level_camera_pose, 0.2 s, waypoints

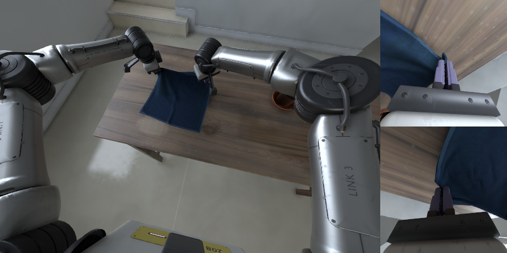R 73 494 432, 7 95 30, -92 18 -36, 4. L -162 494 485, 7 95 29, -28 -26 92, 3. Base. Camera 568, 0 93 36, 100 0 0
R518624358507595530408518464004 L459624371507595529472474592003 B500500500

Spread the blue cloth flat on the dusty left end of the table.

R519625360507595532408519464000 L460624373507594532471471591000
